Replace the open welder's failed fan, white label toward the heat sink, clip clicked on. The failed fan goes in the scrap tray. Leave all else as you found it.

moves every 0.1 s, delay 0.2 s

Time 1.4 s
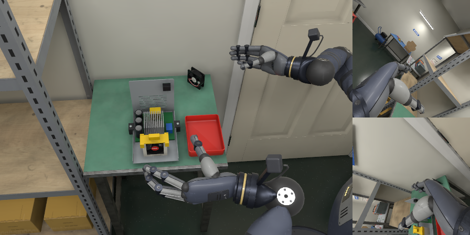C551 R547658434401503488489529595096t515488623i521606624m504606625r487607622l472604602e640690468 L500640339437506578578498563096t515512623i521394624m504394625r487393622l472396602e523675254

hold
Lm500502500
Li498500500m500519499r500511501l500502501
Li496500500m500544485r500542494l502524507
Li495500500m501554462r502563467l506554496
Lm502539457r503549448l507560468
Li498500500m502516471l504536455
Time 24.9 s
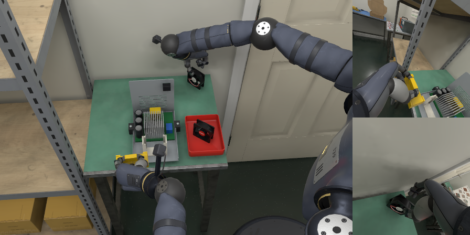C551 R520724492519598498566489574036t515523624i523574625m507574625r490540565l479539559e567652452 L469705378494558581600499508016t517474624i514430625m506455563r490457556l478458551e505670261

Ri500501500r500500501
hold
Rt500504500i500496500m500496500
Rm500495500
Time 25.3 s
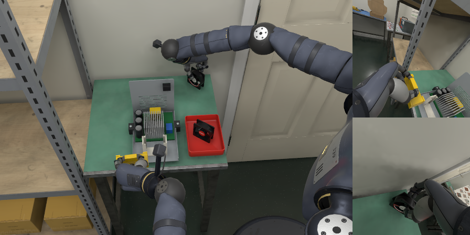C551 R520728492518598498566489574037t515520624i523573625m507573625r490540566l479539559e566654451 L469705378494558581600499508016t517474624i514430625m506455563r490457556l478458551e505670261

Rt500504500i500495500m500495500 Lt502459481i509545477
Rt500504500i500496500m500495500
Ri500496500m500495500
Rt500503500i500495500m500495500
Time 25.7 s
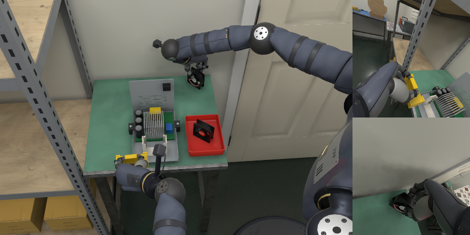C551 R520728492518598498566489574028t515525624i523568625m507567625r490540566l479539559e566654451 L469705378494558581600499508016t516474624i514430625m506455563r490457556l478458551e505670261

Rt500499500i500495500m500498500
Ri500498500m500501500
Rt500506499i500499499m500498499
Rt501513497i500497499m499495498r500500497l500500498
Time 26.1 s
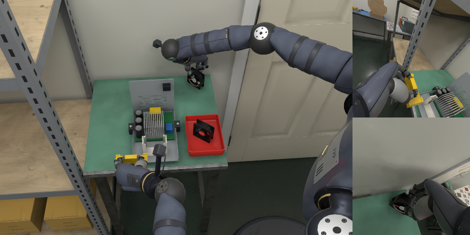C551 R520728492518598498566489574024t515525624i524563626m507564625r490540566l479539559e566654451 L469705378494558581600499508016t514473624i515430625m506455563r490457556l478458551e505670261

Rt501516496i499495498m499493497l501500497
Ri499494498r500500497
Ri499493498m500492497r500500497l501501498
Rr500500497l501500498
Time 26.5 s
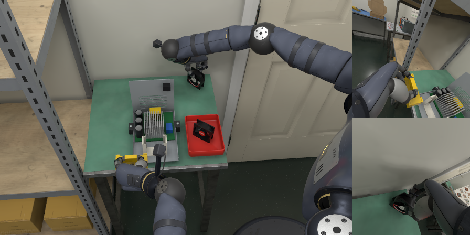C551 R520728492518598498566489574021t515528624i524564625m506564625r490540563l479539557e566654451 L469705378494558581600499508016t514473624i515430625m506455563r490457556l478458551e505670261

Rr500500497l500500498
R500498500
R500488500r500501497l500500498
R501476499 Lt506459481
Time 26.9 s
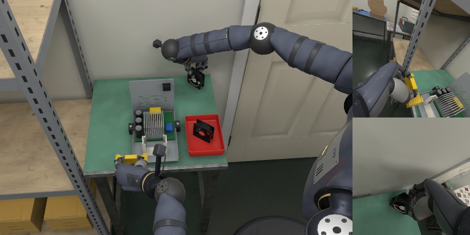C551 R520728492518598498566489574020t515528624i524563625m506563625r490540560l479540555e566654451 L469705378494558581600499508016t514473624i515430625m506455563r490457556l478458551e505670261

R508469495500502501500l500501498
R518470490501504501500r499501498
R531478483501506501500
R541486477501509502500r500501499l500501499e535472525
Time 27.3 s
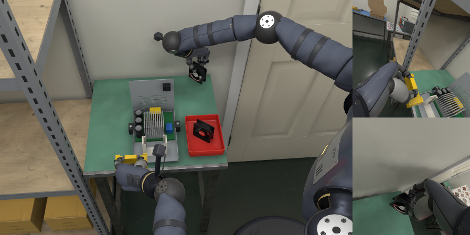C551 R522718491518598498567489573020t515528624i524563625m506563625r490541557l479540552e569647455 L469706378494558581600499508016t514473624i515430625m506455563r490457556l478458551e505670261

R545490474501510502500e536476522
R546491473501510501500
R546491473501510501500
R545491472501510501500
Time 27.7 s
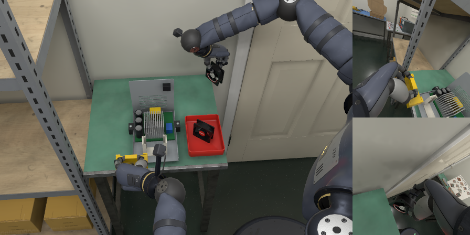C551 R543711479514599499577490562020t515528624i524563625m506563625r490542556l478542551e588633468 L469705378494558581600499508016t514473624i515430625m506455563r490457556l478458551e505670261

R542491470501513501500
R537491468502516500500e522493507
R526492468501517500500e512494503
R514493470500518500500
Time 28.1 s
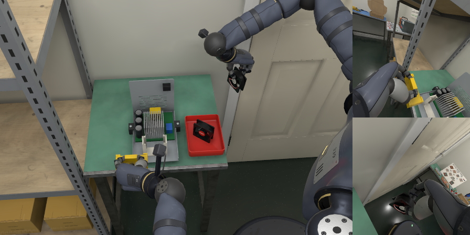C551 R561707467511599500588490546020t515528624i524563625m506563625r490542556l478542551e601629473 L469705378494558581600499508016t514473624i515430625m506455563r490457556l478458551e505670261

R503494472500519499500
R496495474500520499500
R489496476499520500500
R485497477499519500500 Lt507459481
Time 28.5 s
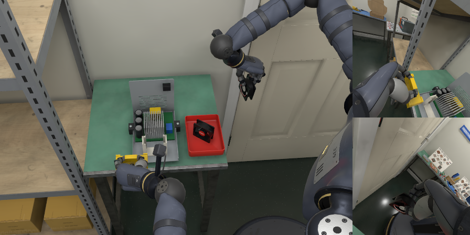C551 R564704454511599498597490520020t515528624i524563625m506563625r490542556l478542551e600628472 L469705378494558581600499508016t514473624i515430625m506455563r490457556l478458551e505670261

R481497479499519500500
R478497480499519500500
R476498480498519501500e482500491
R474498481498518501500e483501491
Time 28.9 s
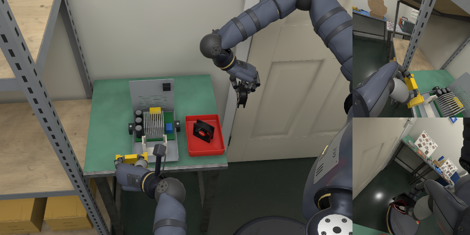C551 R557703445510599495599490494020t515528624i524563625m506563625r490542556l478542551e595629470 L469705378494558581600499508016t516474624i515430625m506455563r490457556l478458551e505670261

R471497482499518501500
R469498482499519501500
R469499483499519501500
R467499483498518501500
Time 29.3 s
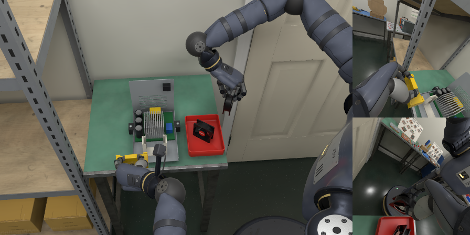C551 R543702436507599490592490463020t515528624i524563625m506563625r490542556l478542551e585631465 L469705378494558581600499508016t516474624i515430625m506455563r490457556l478458551e505670261

R467499483498518501500
R466499484499519502500
R466499484499519502500
R465499483499518502500
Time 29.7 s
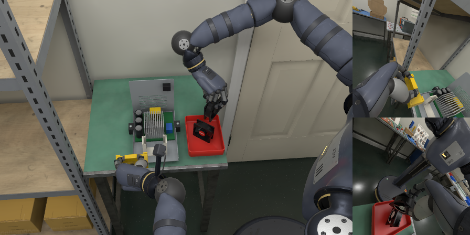C551 R528702428502599487578490439020t515528624i524563625m506563625r490542556l478542551e578634460 L469705378494558581600499508016t516474624i515430625m506455563r490457556l478458551e505670261

R465499483499518502500
R465499484499519502500e486502487
R466499484499519502500
R466498483500518502500
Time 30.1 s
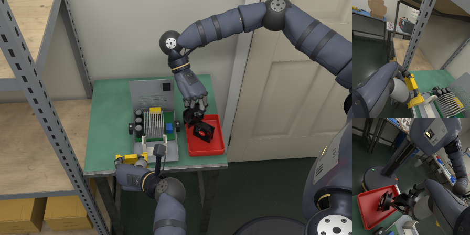C551 R514701421497599485561490421020t515528624i524563625m506563625r490542556l478542551e572636456 L469705378494558581600499508016t516474624i515430625m506455563r490457556l478458551e505670261

R466499483500518502500
R465499483500519502500
R465499483500519502500
R467499484500518503500
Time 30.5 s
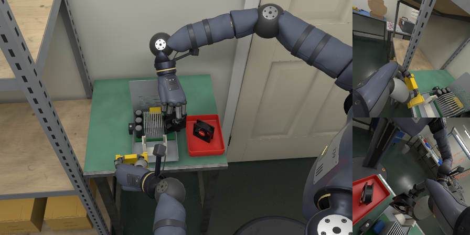C551 R496701413491599487533490406020t515528624i524563625m506563625r490542556l478542551e565639448 L469705378494558581600499508016t516474624i515430625m506455563r490457556l478458551e505670261

R473503487500514502500
R482506491500510502500
R491505496
R498501500500501501500
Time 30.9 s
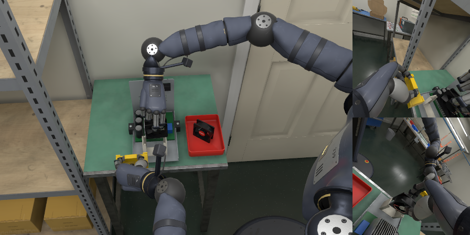C551 R484702406486598489512491401020t515528624i524563625m506563625r490542556l478542551e560641443 L469705378494558581600499508016t516474624i515430625m506455563r490457556l478458551e505670261

Rm500494498r499501499 Lt504459481
hold
R500500500
R501504499499501500500
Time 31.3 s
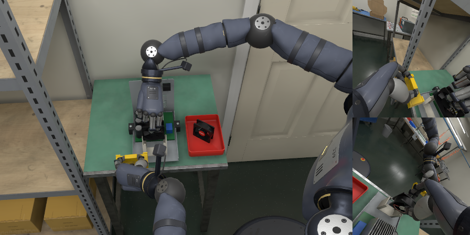C551 R484703406485598489511491401020t515528624i524563625m507563625r490543556l478542551e560641443 L469705378494558581600499508016t516474624i515430625m506455563r490457556l478458551e505670261

R501508498499502500500
R501509499
R501509500
R501509500
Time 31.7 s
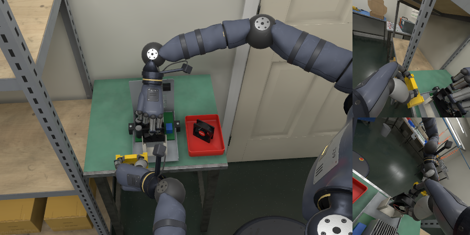C551 R484705406485598489509490401020t515528624i524563625m507563625r490543556l478542551e561642443 L469705378494558581600499508016t515474624i515430625m506455563r490457556l478458551e505670261

R500508500
hold
R501501500
hold
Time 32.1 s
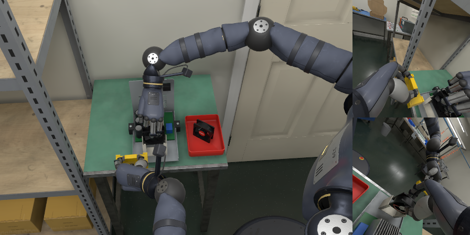C551 R484709406485598489509490401021t515528624i524563625m507563625r490543556l478542551e560644443 L469705378494558581600499508016t515474624i515430625m506455563r490457556l478458551e505670261

hold
R500507500
R500516500
R500521500
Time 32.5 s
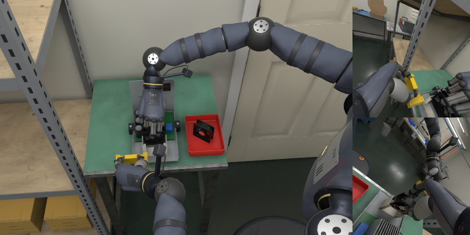C551 R484710406485598489509490401021t515528624i524563625m507563625r490543556l478542551e560645443 L469705378494558581600499508016t515474624i515430625m506455563r490457556l478458551e505670261

R500521500
R500519500
R500516500
R500512500
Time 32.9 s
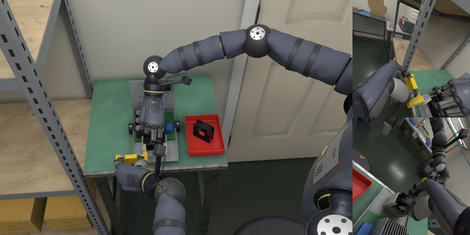C551 R484718406485598488509490401021t515528624i524563625m507563625r490543556l478542551e560650442 L469705378494558581600499508016t515474624i515430625m506455563r490457556l478458551e505670261

R500509500t501510498i499495499m499495499
R500505500t500504499i500498499m500498499
Rt500499500i500501500m500501500
Rt500498500i500502500m500502500
